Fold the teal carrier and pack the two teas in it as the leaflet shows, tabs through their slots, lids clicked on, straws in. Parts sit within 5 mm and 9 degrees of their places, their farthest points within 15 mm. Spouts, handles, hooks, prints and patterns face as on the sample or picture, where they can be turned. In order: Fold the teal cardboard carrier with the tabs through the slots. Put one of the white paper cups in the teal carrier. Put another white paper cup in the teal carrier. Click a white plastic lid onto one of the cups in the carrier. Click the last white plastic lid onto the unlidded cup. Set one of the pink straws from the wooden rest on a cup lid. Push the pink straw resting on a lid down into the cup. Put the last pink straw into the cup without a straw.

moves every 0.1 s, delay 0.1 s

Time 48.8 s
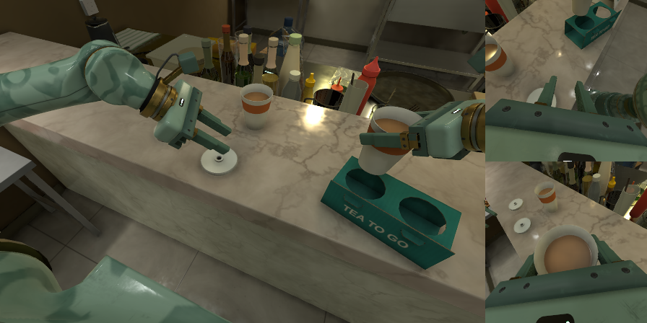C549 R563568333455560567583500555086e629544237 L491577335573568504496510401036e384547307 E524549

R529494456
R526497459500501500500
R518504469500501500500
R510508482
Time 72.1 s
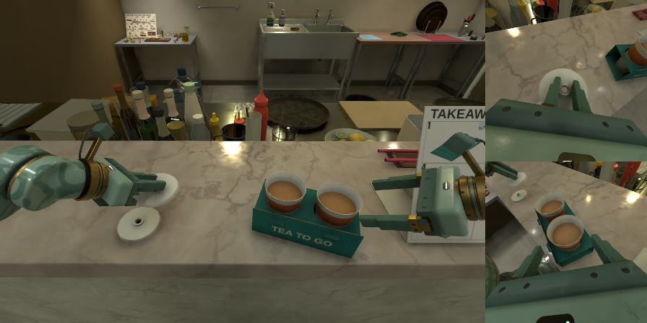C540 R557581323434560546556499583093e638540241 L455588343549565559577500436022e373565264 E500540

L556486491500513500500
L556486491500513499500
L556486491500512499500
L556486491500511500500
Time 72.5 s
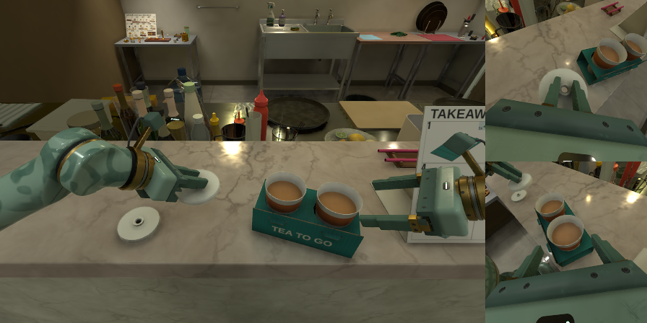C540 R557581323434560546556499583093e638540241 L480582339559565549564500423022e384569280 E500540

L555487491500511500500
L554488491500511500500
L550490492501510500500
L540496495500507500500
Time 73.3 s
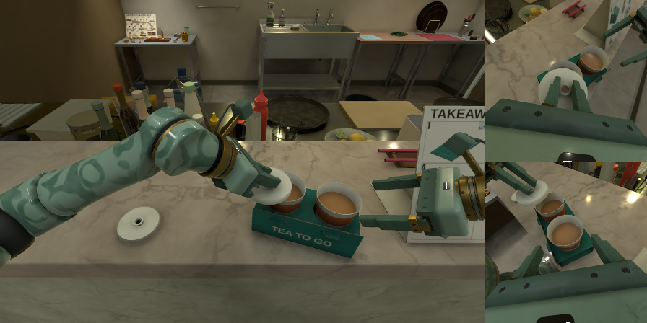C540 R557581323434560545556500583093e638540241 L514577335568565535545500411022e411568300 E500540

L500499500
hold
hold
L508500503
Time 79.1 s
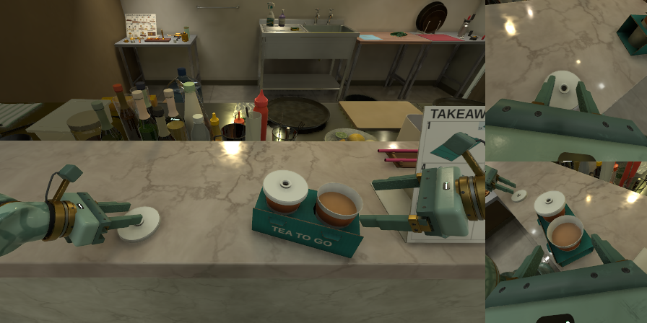C540 R557580323434560545556499583093e638540241 L437605334550564558575500434042e365558247 E500540

L502510502
L501508502
hold
L500501500
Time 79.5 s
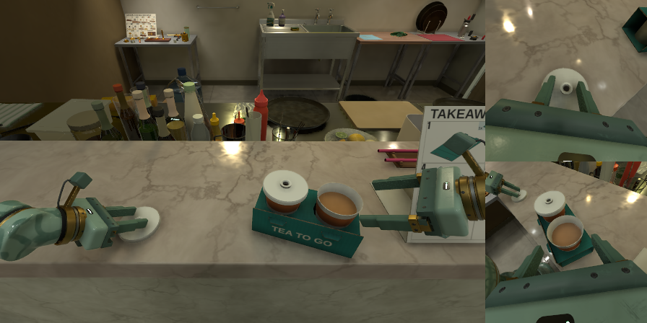C540 R557580323434560546556499583093e638540241 L438610336550564558575500434042e366562248 E500540

hold
hold
L500500500500500500478
hold
hold
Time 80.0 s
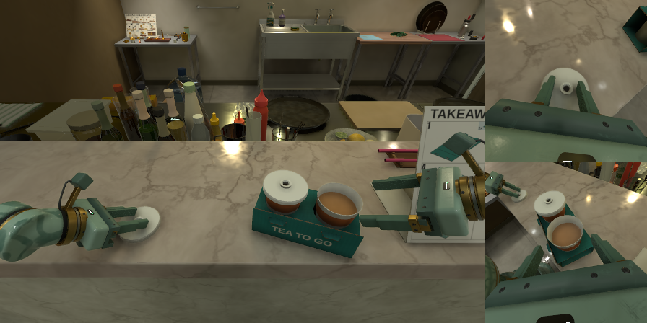C540 R557581323434560545556499583093e638540241 L438610336550564558575500434027e366562248 E500540

hold
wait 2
L500489499
L502476499
L511468500500502500500
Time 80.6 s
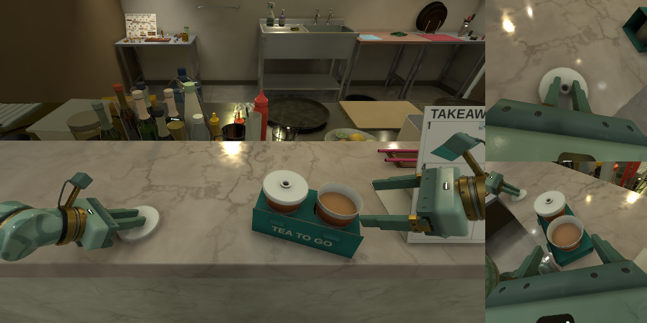C540 R557581323434560545556500583093e638540241 L438609335550564558575500434023e366561248 E500540

L523468500500505500500
L536469500500509500500
L545471499500511500500
L549474498500512500500
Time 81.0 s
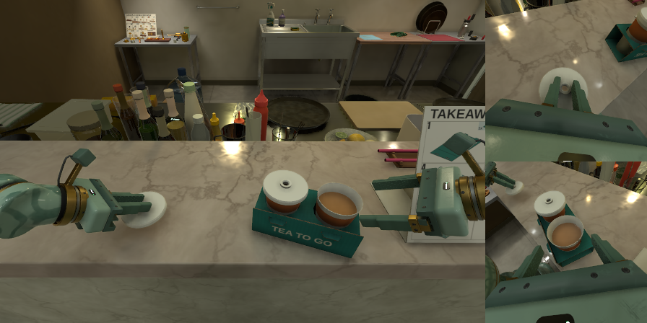C540 R557580323434560546556499583093e638540241 L447595336554564554570500429023e367562254 E500540

L551476497500513500500e522511540
L552478497500513500500e525507542
L553480497500513499500
L553482497500513499500
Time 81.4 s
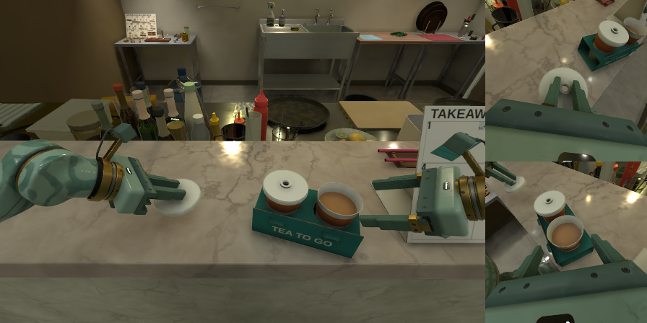C540 R557580323434560546556499583093e638540241 L469585335563565543556500417023e377567271 E500540

L553484497500513500500
L553485497501513500500
L553487496501514500500
L553489495500514500500
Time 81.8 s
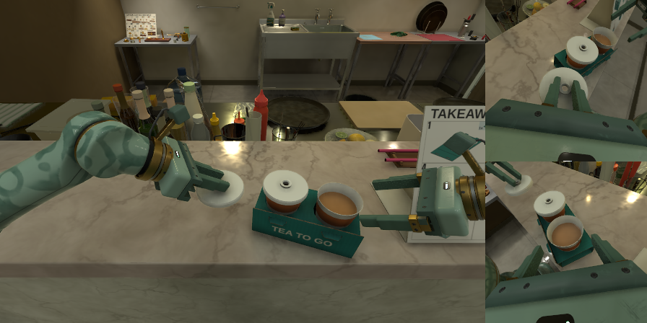C540 R557580323434560546556499583093e638540241 L492578334571564530539500408023e393567288 E500540

L554490496500513500500
L554493496500513500500
L554496496500513499500
L552500496501512499500
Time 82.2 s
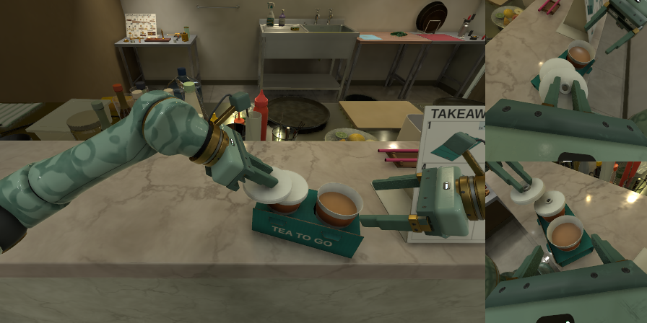C540 R557580323434560546556499583093e638540241 L516574332575565514519500402023e412565301 E500540

L547503496501511499500
L535507497500508500500
L523509498500504500500
L511506500
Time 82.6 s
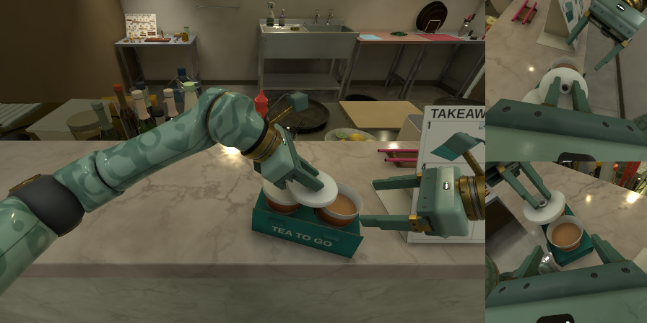C540 R557580323434560545556500583093e638540241 L536575331576565502502500400023e430563306 E500540

L502502500500500499500
L499500500
hold
hold
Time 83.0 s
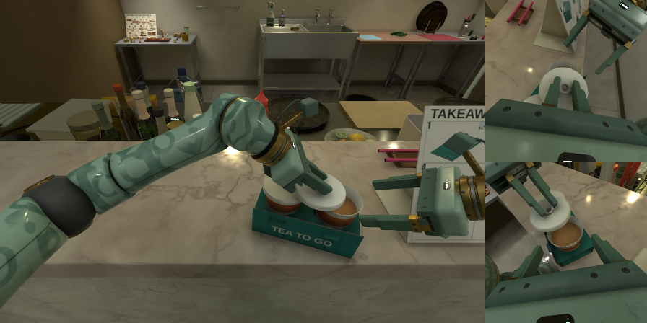C540 R557580323434560545556499583093e638540241 L539577331577564501501500400023e433564306 E500540

hold
L510500499
L520501499
L524502498
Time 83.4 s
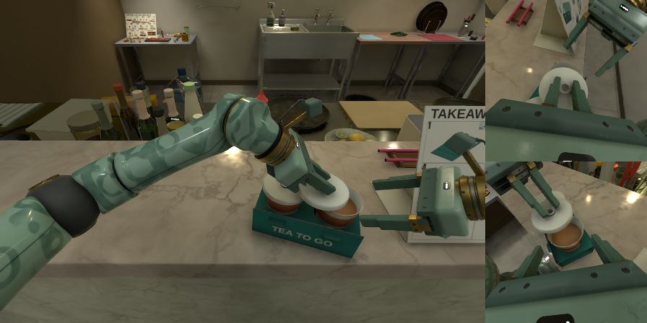C540 R557580323434560546556499583093e638540241 L542577331577564500501500400023e434564306 E500540

L523504498
L515508499
L506511500
L501510500
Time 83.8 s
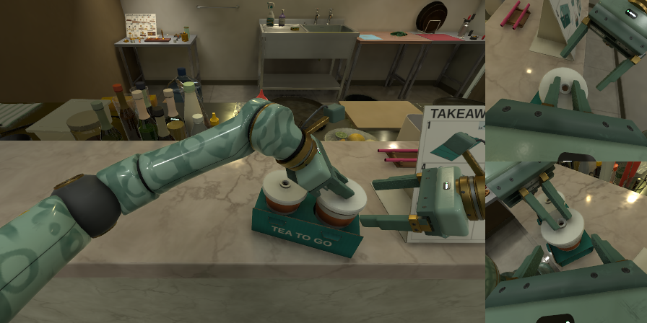C540 R557580323434560545556500583093e638540241 L550580330577564501501500400023e442564307 E500540

L500508499
L500507499
L500508500
L499509500
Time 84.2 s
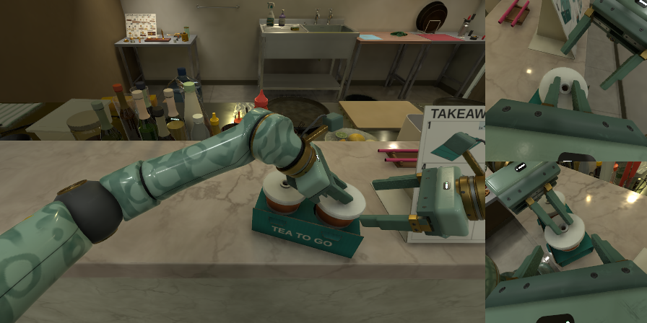C540 R557580323434560545556499583093e638540241 L550583330577564501501500400023e442566306 E500540

L499513500
L499514500
hold
hold
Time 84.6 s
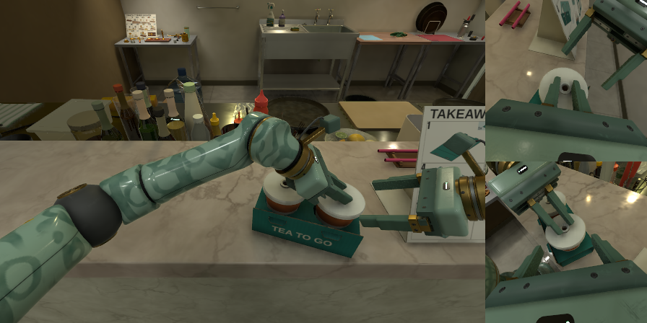C540 R557580323434560546556499583093e638540241 L550584331579562501501501400023e442568306 E500540

R508489500 L500511500499500504513
R517476499 L500510500
R525466498 L499509499
R530460497500501501500 L499506500e502502499
